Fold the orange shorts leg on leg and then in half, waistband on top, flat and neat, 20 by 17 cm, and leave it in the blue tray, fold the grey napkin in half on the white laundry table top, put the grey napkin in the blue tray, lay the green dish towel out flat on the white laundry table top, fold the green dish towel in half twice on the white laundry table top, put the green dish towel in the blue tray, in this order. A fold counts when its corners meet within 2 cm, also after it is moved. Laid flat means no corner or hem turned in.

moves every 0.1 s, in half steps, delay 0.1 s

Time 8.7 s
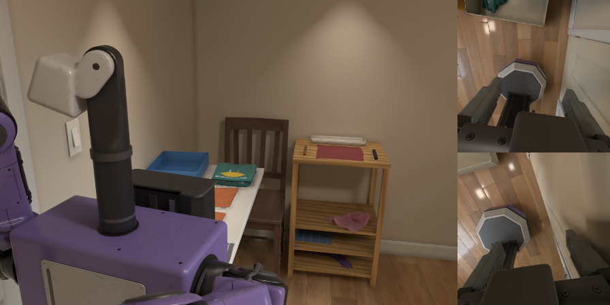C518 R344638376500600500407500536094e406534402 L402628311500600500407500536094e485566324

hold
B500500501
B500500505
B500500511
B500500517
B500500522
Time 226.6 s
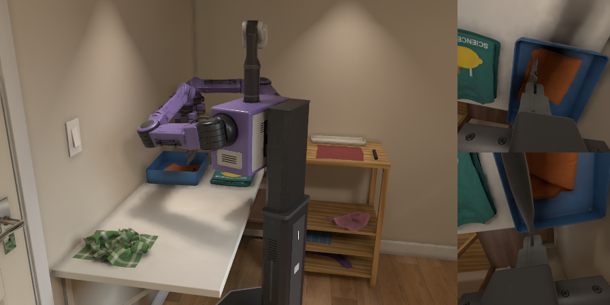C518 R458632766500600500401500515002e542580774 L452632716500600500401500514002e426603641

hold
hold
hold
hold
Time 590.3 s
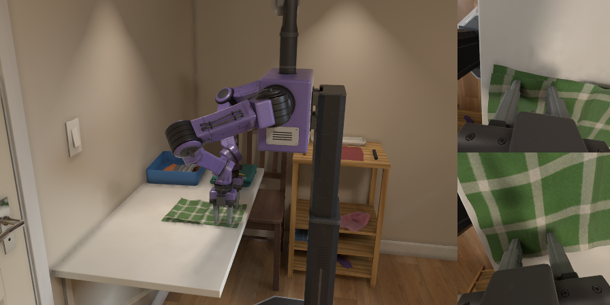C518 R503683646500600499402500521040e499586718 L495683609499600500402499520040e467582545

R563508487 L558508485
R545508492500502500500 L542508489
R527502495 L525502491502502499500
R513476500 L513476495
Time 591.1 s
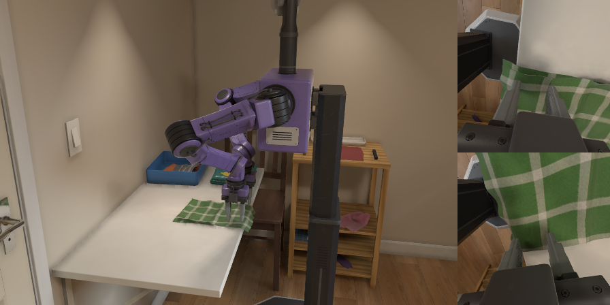C518 R514677643500600499402500522040e498585717 L506677606500600501402500522041e467581544

hold
hold
hold
hold
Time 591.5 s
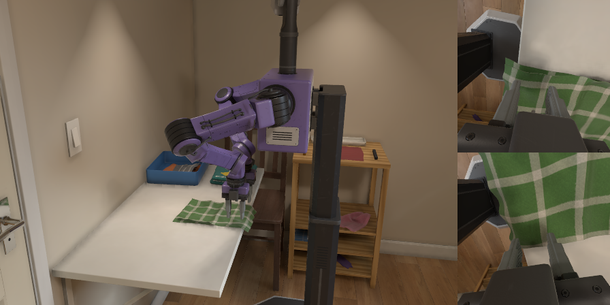C518 R514676643500600500402500522040e498585717 L506676606500600500402500522041e467580544

hold
hold
R500502500
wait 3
B499500500
B493500500
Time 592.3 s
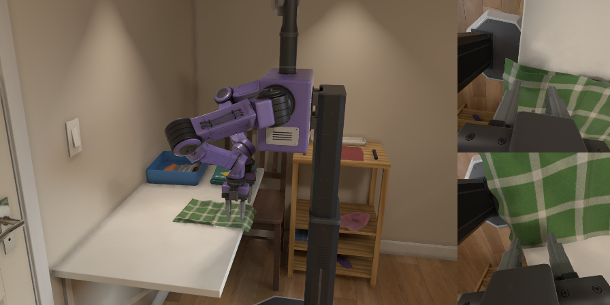C518 R514676643500600500402500522040e498585717 L506676606500600500402500522041e467580544

B480500500
B465500500
B453500499
B444500499
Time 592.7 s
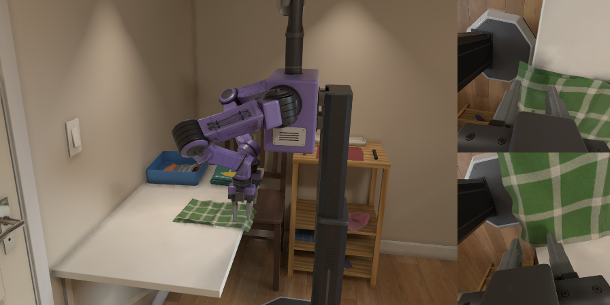C518 R523676641500600500402500522040e505585716 L515676604501600500402501522041e474580542

L504498500 B437500499
B435500500
B437500500
B443500500
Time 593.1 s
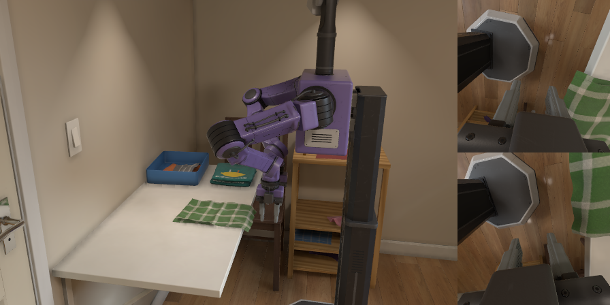C518 R549676636500600500402500522040e529585710 L540676599500600500402500522041e498580537

B451500500
B463500500
B477500500
hold
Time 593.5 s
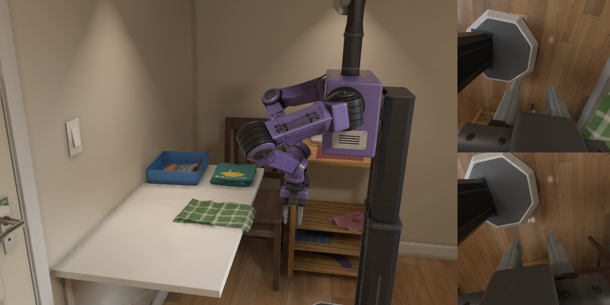C518 R568676631499600500402499522040e549585706 L559676594500600500402499522041e518580533

hold
hold
hold
hold
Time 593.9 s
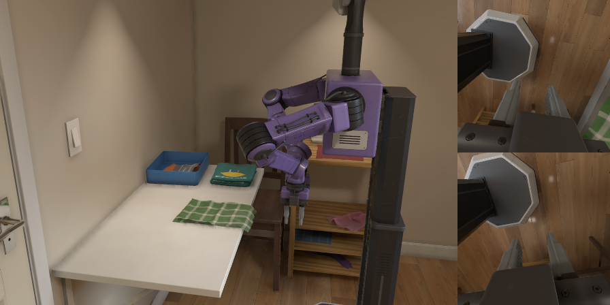C518 R567676632500600500402500522040e551585706 L559676595500600500402500522041e520580533

R492504502503500514500 L491504500503500514500
R479510507506500529500 L477510503506500529500
R466514509510500540500 L466514504508500541500
R464514510510500545500e492518468 L464514505510500545500
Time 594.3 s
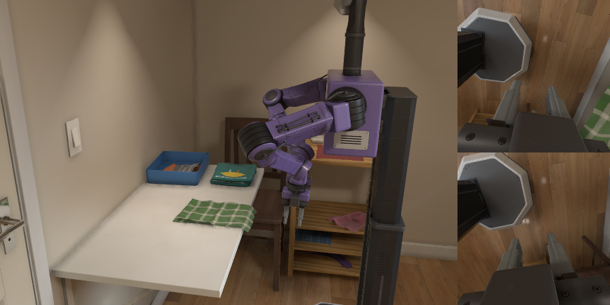C518 R566677632490600502403490522040e551585704 L557677595491600502403490522041e520580534

R466512509510500545500e497526468 L466512504510500545500
R468512508510500545500 L467510506510500545500
R466510509510500545500 L467510506510500545500
R468510508510500545500 L467510506510500545500
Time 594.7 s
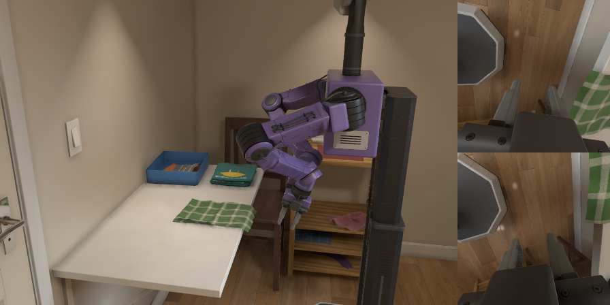C518 R560679634465593508409464520040e550588699 L551679595465593508409464521041e519583541

R468508508510500545500 L466510504510500545500
R468508508510500545503 L466510504510500545500
R468508508510500545500e516546474 L468508503510500545500
R468508508510500545500 L469508505510500545500
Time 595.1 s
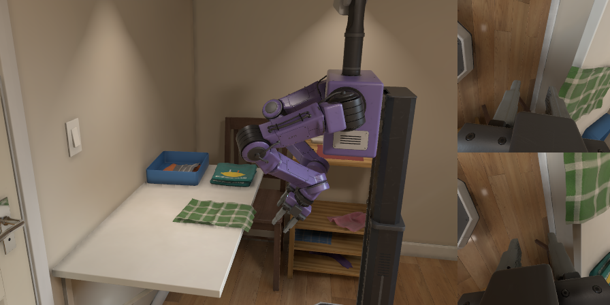C518 R554681635442581513421441517043e550594692 L545681596442581513421441518041e518587552

R470508507510500545500 L469506505510500545500e519534574
R471506509510500545500 L471506504510500545503
R471506509510500545500 L471506504510500545500
R472506508510500545500 L472506503509500543500
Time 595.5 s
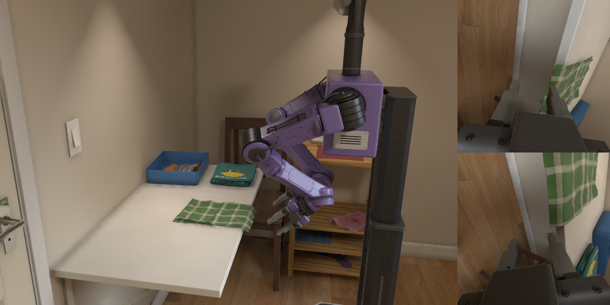C518 R549682636423562517439422513043e554602688 L540682597423562517440422514044e521593565

R472506508510500545500 L471506504509500543500
R474504507508500541500 L472504503508498541500
R482502505506500529500 L481502503507498530500e528532524
Le507532467
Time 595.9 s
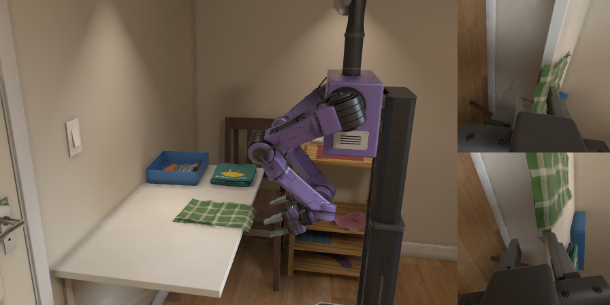C518 R544683638410540520461408509043e559611686 L535683598411540520461408509044e528598578

R498500501 Le494532415
Le494534395
R500500500500500500500 Le502536384
Le513538378
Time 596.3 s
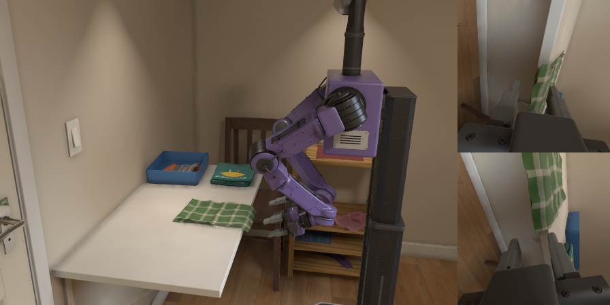C518 R543683638409536520465407508043e561612685 L534683598409536520465407508044e528603569

Le525540376
Le538538378
Le549538384
Le559534392
